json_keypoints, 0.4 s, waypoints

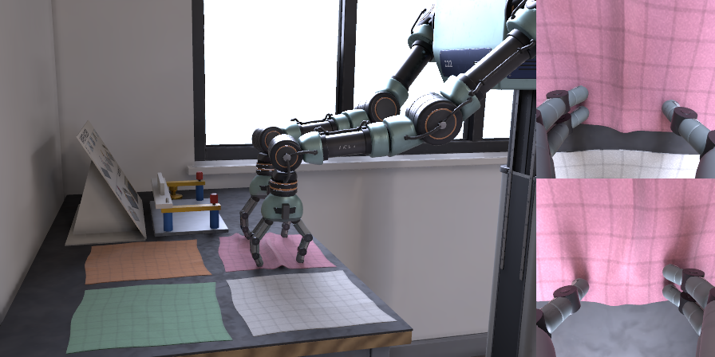R 589 -92 17, 3 7 -100, 100 -4 3, 75, tips 0 -46 145, 12 45 147, -12 46 147. L 600 101 17, 2 -7 -100, -100 4 -2, 74, tips 0 46 145, 12 -45 147, -12 -46 147. Base. Camera 874 1247 426, -21 -96 -19, -98 21 1
{"right": {"points": [585.4, -100.5, 136.9, 541.8, -90.3, 15.9, 636.6, -94.0, 18.6], "thumb": [0.0, -46.4, 145.4], "index": [11.5, 45.0, 146.8], "middle": [-11.5, 46.1, 146.9]}, "left": {"points": [597.1, 108.8, 137.1, 552.6, 102.5, 16.2, 646.8, 99.0, 18.5], "thumb": [0.0, 46.0, 145.4], "index": [11.5, -45.1, 146.5], "middle": [-11.5, -45.8, 146.9]}, "base": [0.0, 0.0, 0.000]}

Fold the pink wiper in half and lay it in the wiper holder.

{"right": {"points": [584.9, -100.6, 132.2, 562.6, -91.1, 11.8, 614.9, -93.1, 13.4], "thumb": [0.0, -20.1, 141.6], "index": [11.5, 24.7, 144.4], "middle": [-11.5, 26.4, 144.5]}, "left": {"points": [596.9, 109.2, 132.9, 570.9, 102.2, 12.5, 628.0, 100.0, 13.9], "thumb": [0.0, 22.6, 142.4], "index": [11.5, -26.5, 145.0], "middle": [-11.5, -27.1, 145.3]}, "base": [-0.1, 0.0, 0.000]}
